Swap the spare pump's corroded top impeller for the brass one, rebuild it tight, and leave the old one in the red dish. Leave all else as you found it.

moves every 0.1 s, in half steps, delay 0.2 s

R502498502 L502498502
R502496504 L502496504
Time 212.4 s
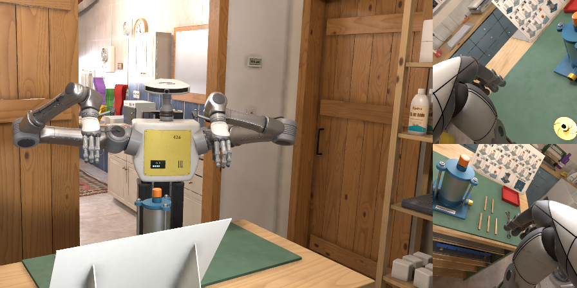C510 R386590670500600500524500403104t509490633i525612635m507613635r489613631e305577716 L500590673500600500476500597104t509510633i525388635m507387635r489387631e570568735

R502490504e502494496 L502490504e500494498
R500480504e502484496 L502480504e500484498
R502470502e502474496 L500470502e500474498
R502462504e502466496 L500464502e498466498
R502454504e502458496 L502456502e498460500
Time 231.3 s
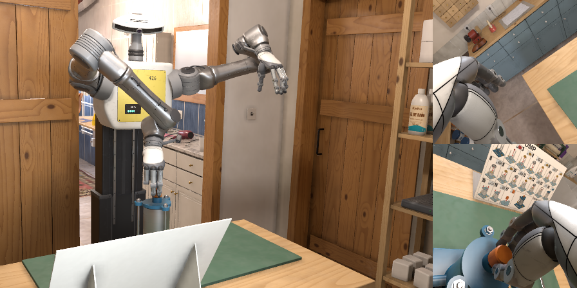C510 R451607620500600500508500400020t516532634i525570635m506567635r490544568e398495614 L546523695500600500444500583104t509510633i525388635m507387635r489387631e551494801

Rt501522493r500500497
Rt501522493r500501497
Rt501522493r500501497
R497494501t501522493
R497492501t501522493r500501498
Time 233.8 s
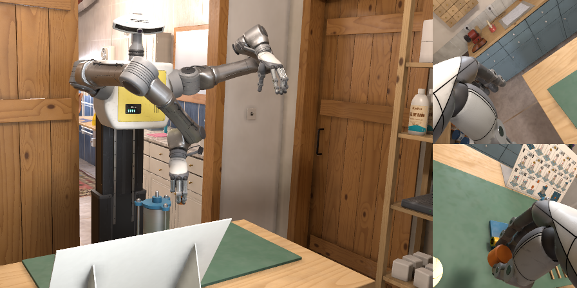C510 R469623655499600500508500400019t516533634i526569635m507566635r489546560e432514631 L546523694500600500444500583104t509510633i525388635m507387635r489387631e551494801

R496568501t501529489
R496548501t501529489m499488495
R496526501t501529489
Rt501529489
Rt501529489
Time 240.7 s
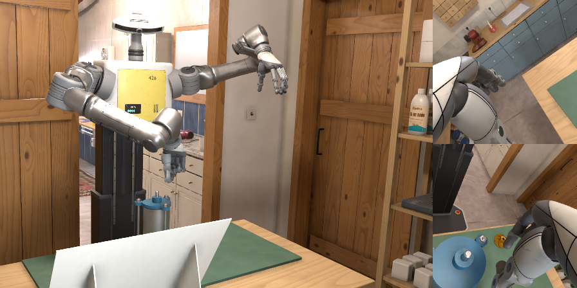C510 R462598618499600500529500596010t517532622i518570624m507547581r490543571e380527608 L546523694500600500444500583104t509510633i525388635m507387635r489387631e551494801

R490528462501586498500
R493534483501566498500
R497524497499538497500
hold
hold
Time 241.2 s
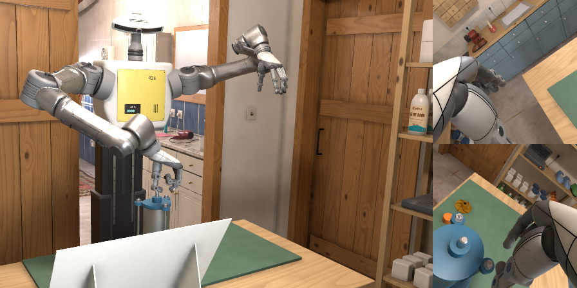C510 R460604607499600501586501551011t516531622i518570624m507547580r490544571e361527607 L546523695500600500444500583104t509510633i525388635m507387635r489387631e551494801

hold
R496516501501494498500t500502500i500498500
R496534501501488498500t500504499i500496499m500500499
R497542501500486500500t500502500i500498500m500500499
R500540500498488499500m500501500
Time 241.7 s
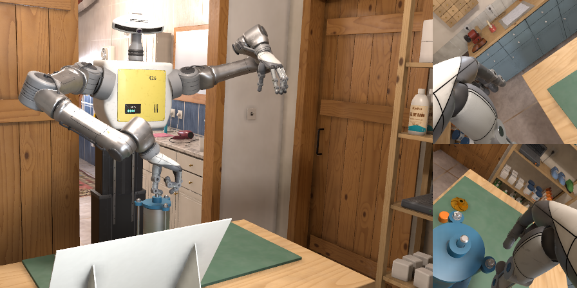C510 R460607607500600500586500551010t517532622i518570624m507547580r490544571e360528607 L546523695500600500444500583104t509510633i525388635m507387635r489387631e551494801

R500528500498492499500m500500501
R497518503
R497510501500500500500
R497508501
R497504501
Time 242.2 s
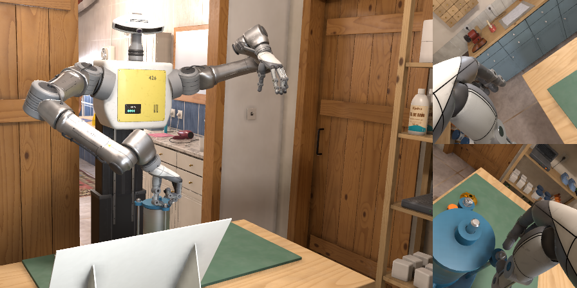C510 R460615607500600500582500557008t517534622i518568624m507547580r490544571e363535608 L546523694500600500444500583104t509510633i525388635m507387635r489387631e551494801

R497502501
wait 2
Rt501504500i500496500
R497498501t501505500i500495500
Rt500501500i500499500
Rt501507497i501493497m500500498r500500499
Rt501514494i502487493m500500496r500500497
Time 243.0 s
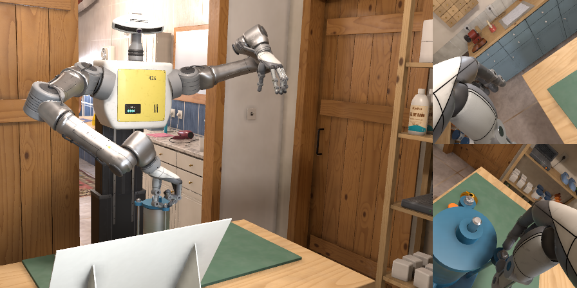C510 R460616607500600500582500557007t517534623i518568624m507547580r490544571e363536608 L546523695500600500444500583104t509510633i525388635m507387635r489387631e551494801

Rt502519493i503482491
Rt502519493m500500496r500500497
Rt502520493m500500497r500500497
R497498501500496500500t502520493m500500497r500500497
R497498501500492500500t502520493m500500497r500500497
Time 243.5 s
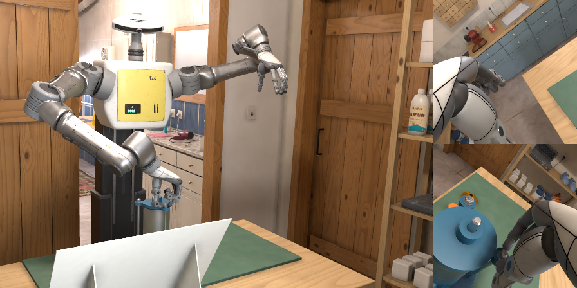C510 R460616607500600500582500557007t517534623i518568624m507547576r490544568e363536608 L546523695500600500444500583104t509510633i525388635m507387635r489387631e551494801

R499498502500484500500t502519492i504481490m500500497r500500497
R499500502500470500500t502519492m500500497r500501497
R499500504500442500500t502519492m500500497r500501497
R498500506500412500500t502518492m500501497
R498500506499392502500t501518492r499501498
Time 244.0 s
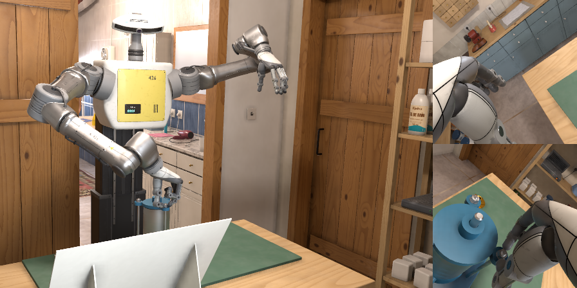C510 R460616607500600500571500570006t517535623i518568624m507547571r490544563e366537608 L546523694500600500444500583104t509510633i525388635m507387635r489387631e551494801

R498500506497384501500t502518493
R497500508497382501500t501518493m500501499r500502499
R491500507499380504500t501517493
R486500504499382504500t501514495i503481491
R484498498497382503500t501514495
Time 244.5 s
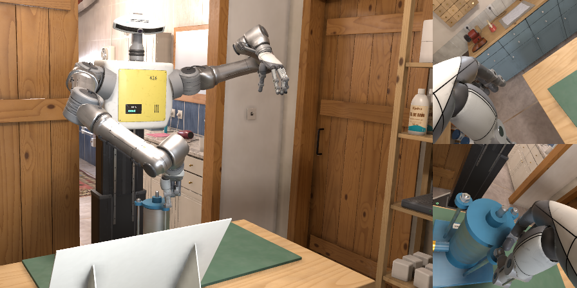C510 R462616608502600500493500600002t518540621i518567624m507548568r489546560e392539611 L547523695500600500443500582104t509510633i525388635m507387635r489387631e551494801

R481498493497404503500t500512496i503483492
R492500497500504500500t500510496i503483491
Rt500509497i503483491
R491500490t500509497i502484491
R490500486498502499500t500508497
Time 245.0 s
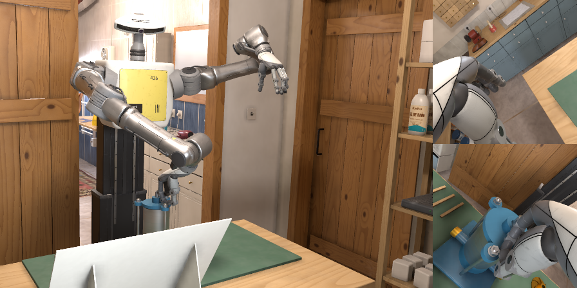C510 R462616611502600502435500576000t520549619i524561624m507549568r489547560e407535617 L547523695500600500444500583104t509510633i525388635m506387635r489387631e551494800

Rt500510496i498484491
R499500502500500500500t502510496i501485491
R497498501t502509496
Rt502510495i502486491
Rt502510495i503487492
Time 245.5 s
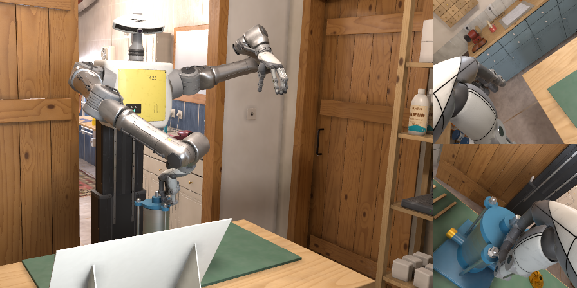C510 R463615610502600502436500577000t519548620i519558623m507549568r489547560e406536616 L547523695500600500444500583104t509510633i525388635m507387635r489387631e551494801

Rt502510495i503488492
Rt502509495
Rt502508496i503490493m500500501
Rt500499499i502499497m500500503r500498504
Rt498486502i499512501m500497508r500497507
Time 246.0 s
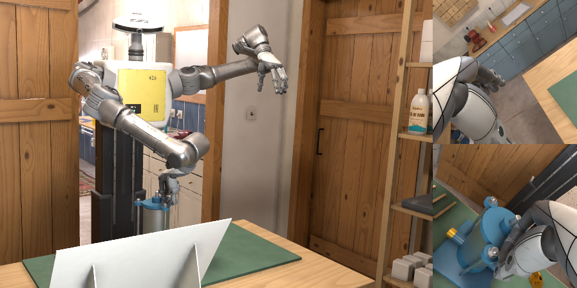C510 R462615610502600502436500577000t519547619i520557622m507549568r489547560e406536616 L546523695500600500444500583104t509510633i525388635m507387635r489387631e551494801

Rt497480503i496517502m500499508r500498506
Rt497483503i497515503m500500507r500499506
Rt499492501i499507501m500501506r500499505
R495496502500504500500t500499500i499502500
R494486500498518499500t500501500i499500500r500500502
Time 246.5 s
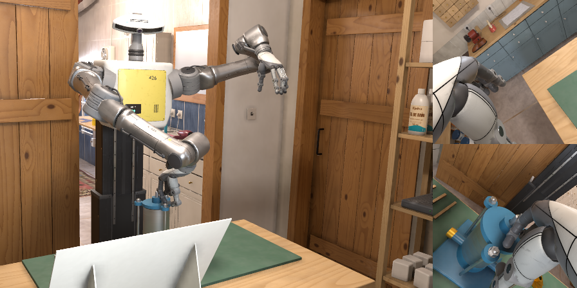C510 R463615610502600502436500577013t516530622i519571623m507547576r489544567e406536616 L546523695500600500444500583104t509510633i525388635m507387635r489387631e551494801

R492480497498540499500i498499500
R492482497500570500500t500501500i499498500
R494488498503594499500t500501500
R494490498504606499500t500502500
R496490501504608499500
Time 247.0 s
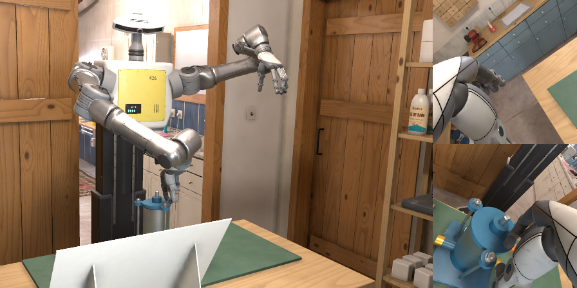C510 R462612610501600500460500592014t516529622i518572624m507547580r489543571e400536613 L546523695500600500444500583104t509510633i525388635m507387635r489387631e551494801

R496490501503608499500
R497490501503608499500
R496488501503608499500
R497488501503590497500
R497492503501552496500
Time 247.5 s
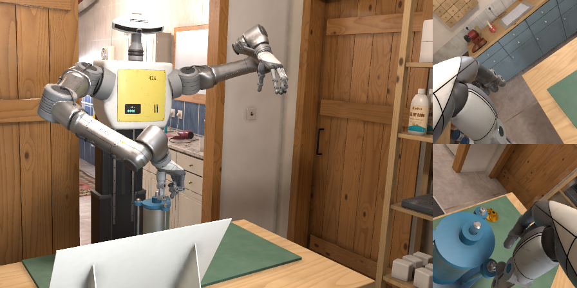C510 R462610609500600500552499585012t516531622i518571624m507547580r489543571e373537608 L546523694500600500444500583104t509510633i525388635m507387635r489387631e550494801

hold
R500500500501502498500
R500500500
hold
R494502498t500502500i500498500
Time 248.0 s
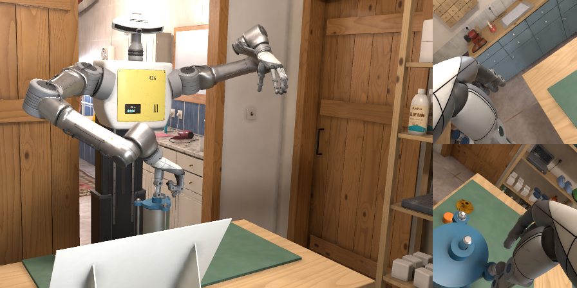C510 R462609609501600501582498556012t516531622i518571624m507547580r489543571e362534607 L546523694500600500444500583104t509510633i525388635m507387635r489387631e551494801

R488512487497500501500i500498499
R485522482497502503500t500500501i500501500
R489524488t500501500i500500499
R495522496t501507498i501493498m500500498r500500498
R497516501t500502500i500499501m499500500r499500500
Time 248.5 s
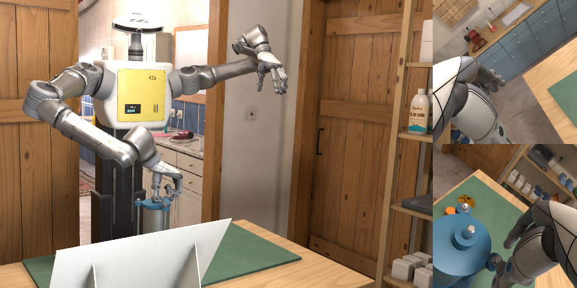C510 R460612607500600500583500556011t517532622i518571623m507547580r489543571e362535608 L546523695500600500444500583104t509510633i525388635m507387635r489387631e551494801

R497510503t500503499i500499500m500500499r499500500
R497504503t499497501i499502501m500500501r500500501
L497498503
hold
hold
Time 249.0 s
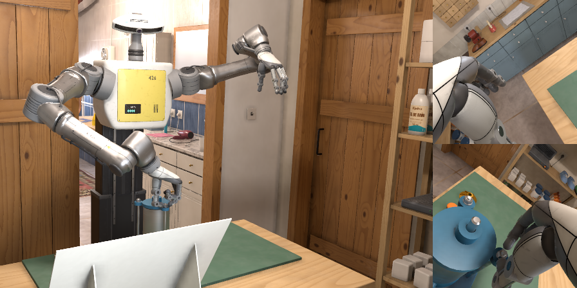C510 R460616607500600500583500556007t517535622i518569623m507547580r489543571e362537608 L546523695500600500444500583104t509510633i525388635m507387635r489387631e551494801

hold
Rt500503500i500498500
Rt501504500i501497500
hold
Rt501504500i500499500
Rt501504500i500501500
Rt500501500i499500500
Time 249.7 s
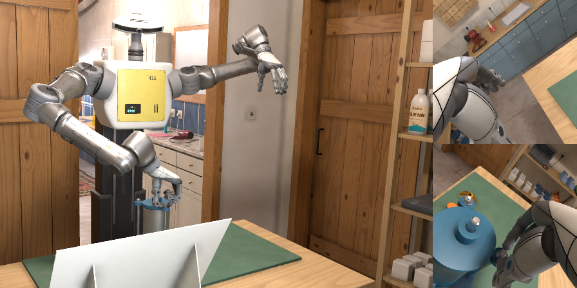C510 R460616607500600500583500556004t517537622i519567624m507547580r489543571e362537608 L546523695500600500444500583104t509510633i525388635m507387635r489387631e551494801

Rt502510496i502488495m500500498r500500498
Rt502521490i504477488m500500496r500500497
Rt503529485i506470481r500500497
Rt503528486i506471481m500500497r500500497
Rt503529486i505471481m500500497r500500497
Rt503529486m500500497r500500497
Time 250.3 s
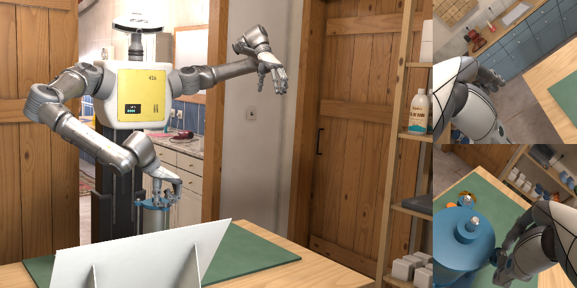C510 R460616606500600500583500556001t518540621i520567624m507547577r489544569e362537608 L547523695500600500444500583104t509510633i525388635m507387635r489387631e551494801

Rt503528486m500500497r500500497
R497498501t503528485i506470480m500500497r500501497
Rt502522490i504476487
Rt500508497i501491496m500500501r500500501
Rt500499500i499500500r500499502
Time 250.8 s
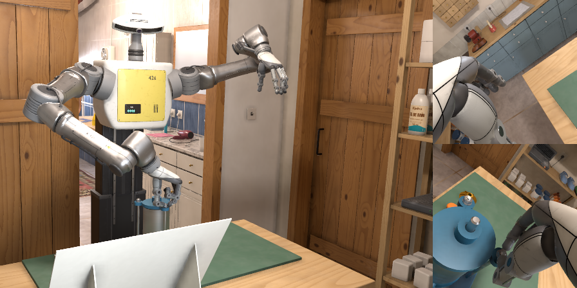C510 R460616606500600500583500556001t518540622i519567624m507547572r489544564e362537608 L546523695500600500444500583104t509510633i525388635m507387635r489387631e551494801

Ri499501500
Rt500499500
Rt500499500i500502500
Rt500498500i500502500
Rt500498500
Ri500500499
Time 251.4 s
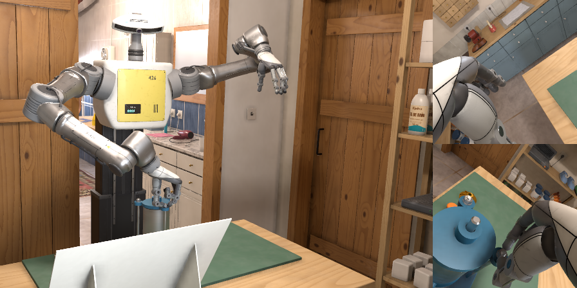C510 R460616606500600500583500556003t518538622i518568624m507547573r489543565e362537608 L546523695500600500444500583104t509510633i525388635m507387635r489387631e551494801

Rt500497500m500500503r500500503
Rm500500505r500500504
R497498503i500499500m500500505r500500505
R495498502
R495498502m500500502r500500502
Rm500500502r500500501
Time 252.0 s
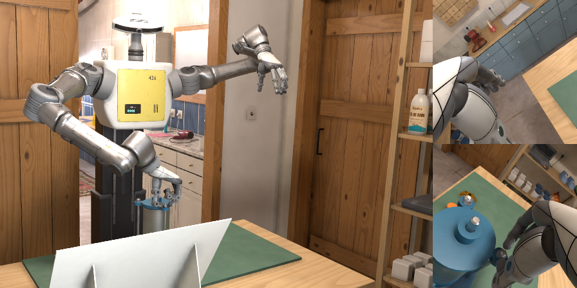C510 R460616606500600500583500556007t517534622i518569624m507547577r489543568e362537608 L546523695500600500444500583104t509510633i525388635m507387635r489387631e551494801

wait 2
Rt500503500i500497500
Rt500504500i500495500
Ri500498500
R497498501t501504500i500500499
Rt501504500
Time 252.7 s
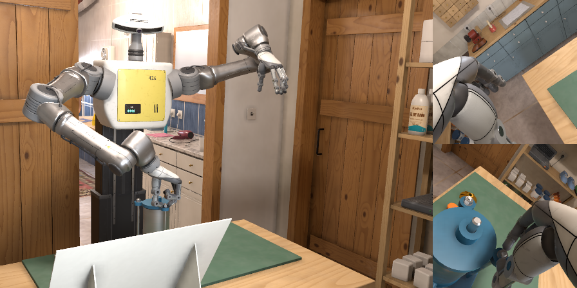C510 R460615607500600500583500556005t517536622i518567624m507547580r489543571e362537608 L546523695500600500444500583104t509510633i525388635m507387635r489387631e551494801

R497498501t500501500i501497499
Rt500506498i501490497m500500498r500500498
Rt501513494i503484493m500500496r500500497
Rt501516493i503483491r500500497
Rt501517493i503484492m500500497r500500497
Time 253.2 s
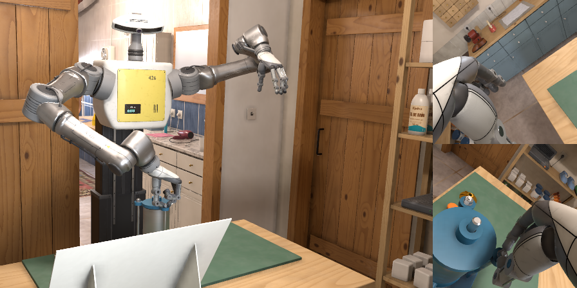C510 R460615607500600500583500556001t518539622i519565623m507547580r489543571e362537608 L546523694500600500444500583104t509510633i525388635m507387635r489387631e551494801

Rt502519492i504483491m500500497r500500497
R497500501500498500500t502519492m500500497r500500497
R497500501500496500500t502520491i504482490m500500497r500501497
R497500501500494500500t502520491m500500497r500501497
R497500501500486500500t502520491m500500497r500501497
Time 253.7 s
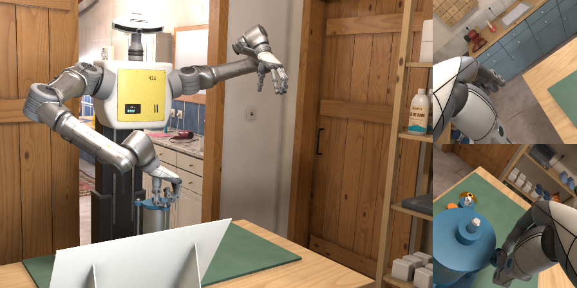C510 R460615607500600500583500556000t518540622i519563623m507547574r489543566e362537608 L546523695500600500444500583104t509510633i525388635m507387635r489387631e551494801

R497500503500476500500t502520491m500500497r500501497
R499500504500468500500t502519491m500501497
R499500504500462500500t502519491r500501499
R499500504500458500500t502520491r500502499
R499500504500456500500t502520491m500501499
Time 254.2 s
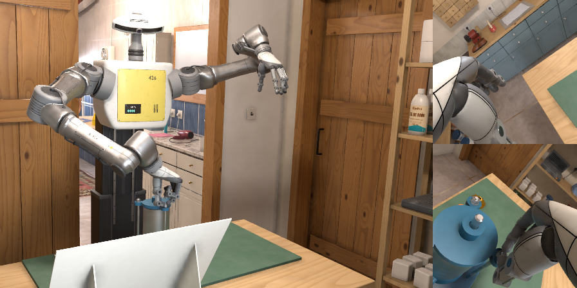C510 R460615607500600500575500567000t518540622i519563623m507547570r489545561e366538608 L546523695500600500444500583104t509510633i525388635m507387635r489387631e551494801

R499500504500456500500t502519491
R497500503500456500500t502520491
R497500503497466501500t502520491
R497500503497482501500t502520491
Rt502520491
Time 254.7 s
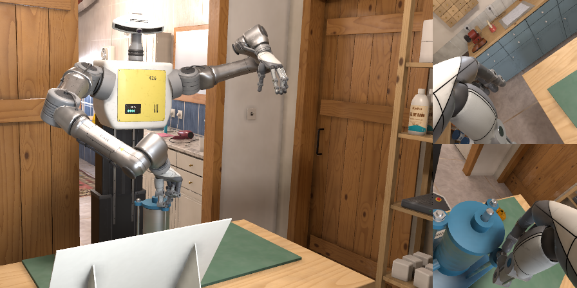C510 R460615607500600501541499591000t518540622i519563623m507549568r489547560e377540609 L546523695500600500444500583104t509510633i525388635m507387635r489387631e551494801

R497500503500500500500t502520491
Rt502520491
Rt501517493i503484492
Rt501516493i503485492
R497500503500486500500t501515494i503486493
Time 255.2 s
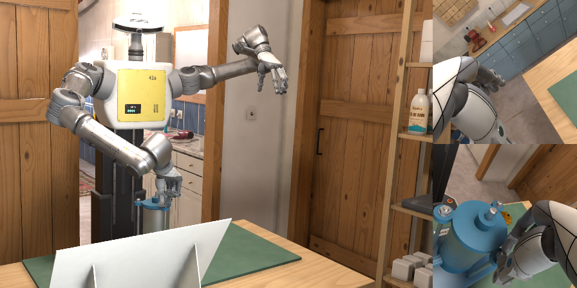C510 R460615607500600500534500594000t518540622i519563623m507549568r489547560e379540609 L546523695500600500444500583104t509510633i525388635m507387635r489387631e550494801

R496500501500460500500t501514494i502487494
R497500503500430500500t501514494i502488494
R497500503500408500500t501514494
R497500503500394500500t501513494
R496500505497390501500t501513495
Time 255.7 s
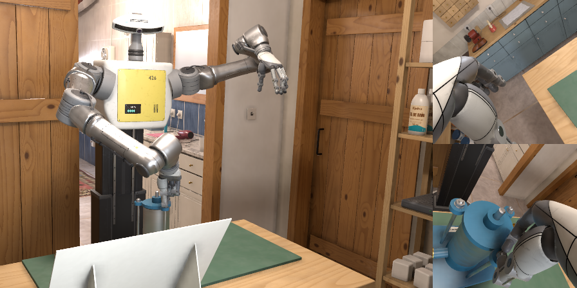C510 R460615607500600500499500600000t518540622i519563623m507549568r489547560e387540611 L546523695500600500443500583104t509510633i525388635m507387635r489387631e551494801

R496500505497390501500t501513495
R495500502499390502500t501513495i502489495
R495500502499390502500t501513495
R495500502497388501500t501513495
R493500502498388499500t501513495
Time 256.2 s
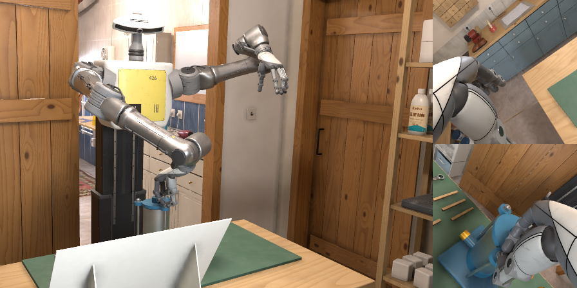C510 R460615608500600501417500555000t518540622i519563623m507549568r489547560e407534616 L547523695500600500444500583104t509510633i525388635m507387635r489387631e551494801

R493500502500388500500t501513495
R494500500499390502500t501513495
R494502500499390502500t501513495e501446498
R494502500500390500500t501513495
R494502498500390500500t501513495
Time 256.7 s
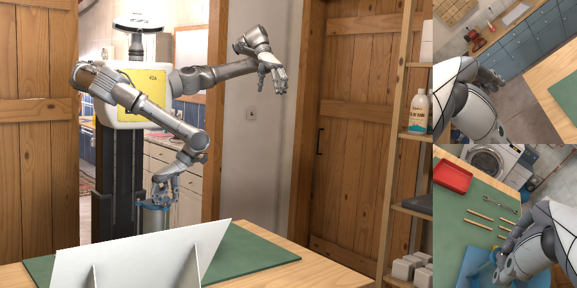C510 R459615608500600500408500460000t518540622i519563623m507549568r489547560e411522617 L546523695500600500444500583104t509510633i525388635m507387635r489387631e551494801

R494502498500392500500t501513495
R494500498500392500500t501512495
R495500496500392500500t501512495
R497502497500390500500t501513495
R496502499500390500500t501513495
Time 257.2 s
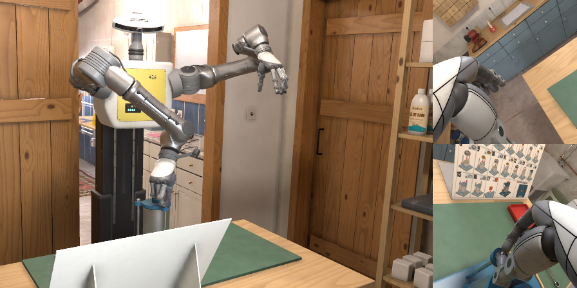C510 R459615608500600500483500401000t518540622i519563623m507549568r489547560e404507614 L546523695500600500444500583104t509510633i525388635m507387635r489387631e551494801

R496500499502390501500t501513495e438466489
R499502497503392499500t501513495
R498502499503392499500t501512495e451474495
R496500499501414498500t501512496e465486496
R496500499501456498500t501513496
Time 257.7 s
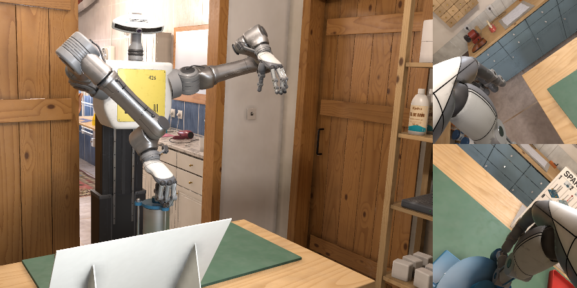C510 R459615607499600500573501432000t518540621i519563623m507549568r489547560e389498611 L546523695500600500444500583104t509510633i525388635m507387635r489387631e551494801

R497500501501488498500t501513496
Rt501513495
Rt501513495
R497498501500500500500t501512495
Rt501512495
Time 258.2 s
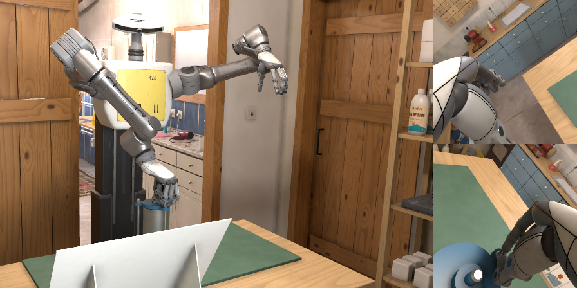C510 R459615607500600499590500457000t518540622i519563623m507549568r489547560e384495611 L546523695500600500444500583104t509510633i525388635m507387635r489387631e551494801

Rt501512495
Rt501512495
R497498501500500500500t501512495
Rt501512495
Rt501512495
Rt501512495
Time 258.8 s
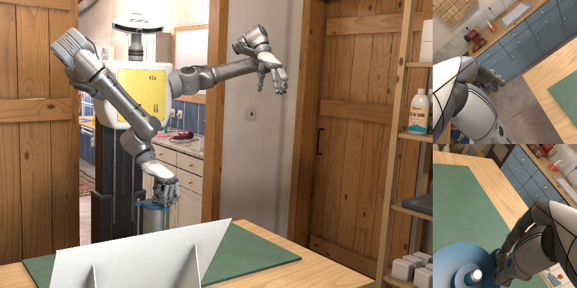C510 R459615607499600499590500457000t518540622i519563623m507549568r489547560e384495611 L546523695500600500444500583104t509510633i525388635m507387635r489387631e551494801

R497500501500504500500t501509497i502492496
R497502501501518498500t500503499i500498499
R497502501501540498500t500499500i500501500
R497502503501570498500e499540491
R497500503500594500500t500499500i500501500
R497500503500606500500t500499500i500501500
